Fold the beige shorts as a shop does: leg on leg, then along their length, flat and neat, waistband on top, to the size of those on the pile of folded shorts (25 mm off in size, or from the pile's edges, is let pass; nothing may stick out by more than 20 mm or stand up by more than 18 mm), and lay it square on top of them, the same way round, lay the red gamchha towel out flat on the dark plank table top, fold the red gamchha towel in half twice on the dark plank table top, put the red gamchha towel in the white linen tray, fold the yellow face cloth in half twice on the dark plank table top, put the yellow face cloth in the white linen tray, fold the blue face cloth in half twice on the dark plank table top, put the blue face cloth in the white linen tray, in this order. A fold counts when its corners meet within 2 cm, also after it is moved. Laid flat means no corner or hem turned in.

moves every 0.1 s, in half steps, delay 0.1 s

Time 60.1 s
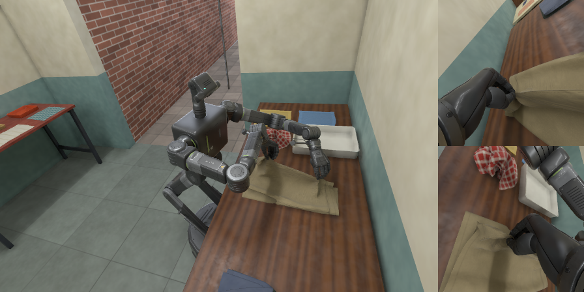C535 R539712507497597476566520572000t516547621i516559625m503554624r488551621l472553609e496671429 L595719469507598480496521598000t515453622i517443626m503447624r488451621l472449609e564695573

R485452462e479472471 L489466471
R486454459500500500500e477472467 L489468471
R485454458 L489466471
R484454456 L488470470
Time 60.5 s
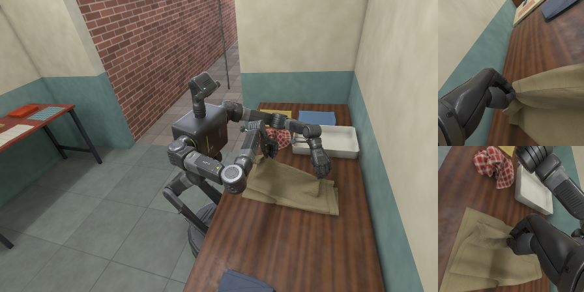C535 R537703499497597477566519573000t516547621i516559625m503554624r488551621l472553609e492666423 L594713464507598480496520598000t515453622i517443626m503447624r488451621l472449609e565691567

R483452451 L488468467501500497500
R483456451 L488470467
R482458450 L488472467
R482462450 L488474467
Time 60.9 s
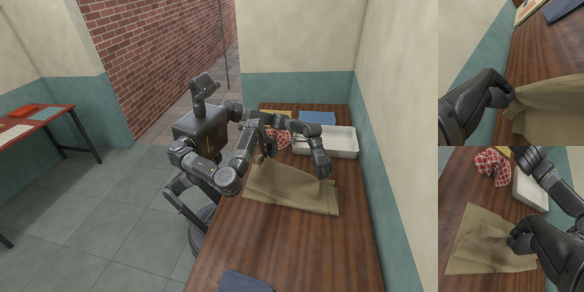C535 R534694490497597477566519573000t516547621i516559625m503554624r488551621l472553609e487662417 L592707457508598481496520598000t515453622i517443626m503447624r488451621l472449609e566688561

R481462448 L487476465
R480468446 L486478464
R480474446 L486482466
R482480445500500500500 L487484465
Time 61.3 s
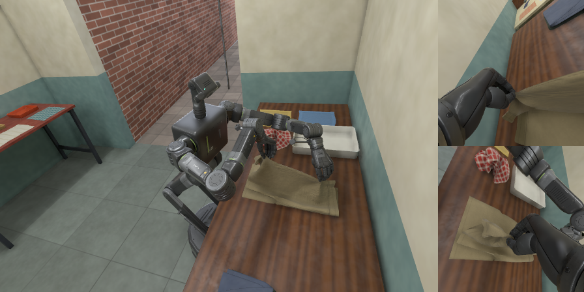C535 R531688480497597477566519573000t516547621i516559625m503554624r488551621l472553609e480660410 L590704451508598481496519598000t515453622i517443626m503447624r488451621l472449609e566685555

R481482448 L487486465
R480486446503500498500 L486488464502500499500
R481486444506502498500 L485490462506500498500
R480488442508502497500e442510468 L486492459510500496500
